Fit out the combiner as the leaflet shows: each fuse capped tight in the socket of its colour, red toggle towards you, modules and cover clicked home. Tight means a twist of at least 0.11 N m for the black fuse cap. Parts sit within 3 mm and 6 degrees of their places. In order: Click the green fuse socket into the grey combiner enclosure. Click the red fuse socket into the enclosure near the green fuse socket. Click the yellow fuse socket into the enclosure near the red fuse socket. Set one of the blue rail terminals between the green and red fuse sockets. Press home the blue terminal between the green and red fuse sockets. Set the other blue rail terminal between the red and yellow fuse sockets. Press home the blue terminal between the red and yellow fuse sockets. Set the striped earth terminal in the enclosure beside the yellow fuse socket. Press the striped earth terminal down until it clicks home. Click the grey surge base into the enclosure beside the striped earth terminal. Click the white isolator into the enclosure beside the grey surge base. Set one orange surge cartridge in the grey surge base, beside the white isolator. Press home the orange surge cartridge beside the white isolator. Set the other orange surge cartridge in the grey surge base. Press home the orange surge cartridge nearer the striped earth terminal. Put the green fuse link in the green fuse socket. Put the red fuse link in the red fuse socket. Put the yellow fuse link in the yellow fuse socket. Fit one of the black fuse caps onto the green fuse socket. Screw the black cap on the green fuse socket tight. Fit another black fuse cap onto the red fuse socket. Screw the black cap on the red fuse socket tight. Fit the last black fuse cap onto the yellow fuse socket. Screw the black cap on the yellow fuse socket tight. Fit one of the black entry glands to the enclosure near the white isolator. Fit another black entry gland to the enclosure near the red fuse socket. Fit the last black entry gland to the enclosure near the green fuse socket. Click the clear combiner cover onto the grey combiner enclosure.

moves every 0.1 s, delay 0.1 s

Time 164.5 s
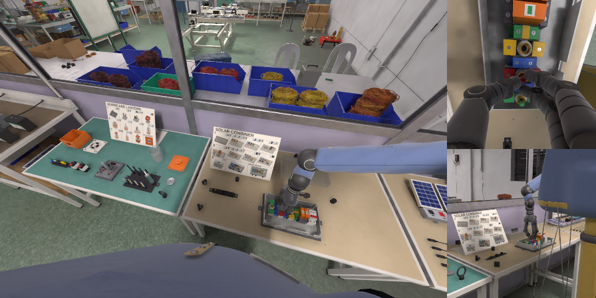C550 R581708319499600492477492403000t500488676i515513678m485505677e671570298

Ri500496499
R499498499t500501500i500499500
Rt500499500i500501500m500501500
Rt500498500i500502500m500503500
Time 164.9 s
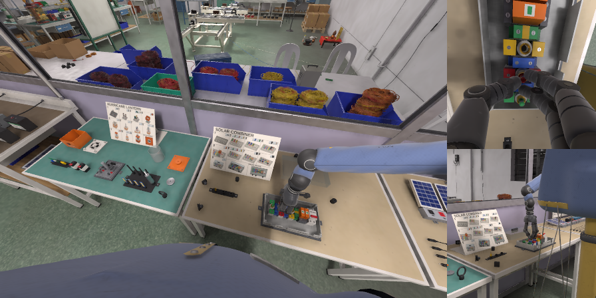C550 R581708319499600492477492403000t500488676i515514679m485505677e671570298

Rt500496500i500503500m500504500
Rt500495500i500504500m500505500
Rt500490500i500509500m500514501
Ri500506500
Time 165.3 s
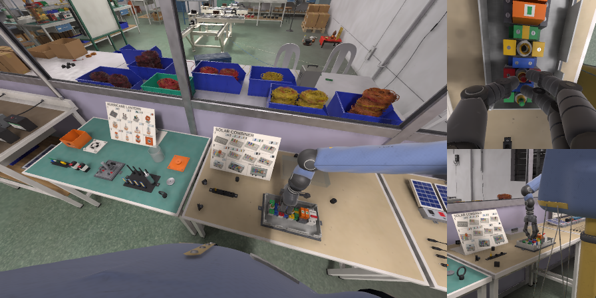C550 R581708319499600492477492403011t500482676i515519678m485512677e671570298

Rm500510501
Rm500505501
hold
hold
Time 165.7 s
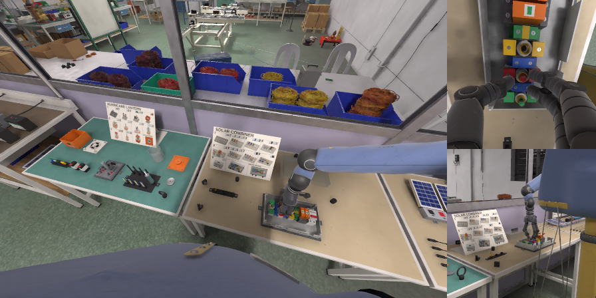C550 R581708319499600492477492403023t500476676i515523678m485522678e671570298

hold
hold
hold
hold
hold
